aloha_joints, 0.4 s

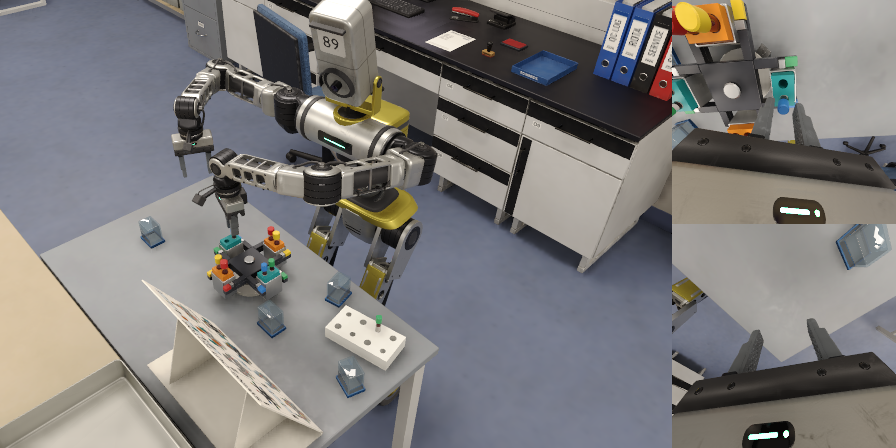R joints 89 92 -79 128 -84 98 -22, 300 -370 173, 0 0 -100, 85 -53 0, 62. L joints 101 -11 -101 76 -76 81 60, 381 -132 138, 0 0 -100, -41 -91 0, 27. Torso joints 383. Base. Camera 1168 877 1202, -59 -49 -64, -65 76 2
[1.769, -0.185, -1.761, 1.330, -1.325, 1.406, 1.055, 0.24, 1.557, 1.614, -1.385, 2.231, -1.464, 1.704, -0.386, 0.56, 0.383, 0.000, 0.000, 0.000]

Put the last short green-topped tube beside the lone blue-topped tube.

[1.843, 0.015, -1.719, 1.559, -1.295, 1.441, 1.084, 0.27, 1.557, 1.614, -1.385, 2.231, -1.464, 1.704, -0.386, 0.56, 0.383, 0.000, 0.000, 0.000]
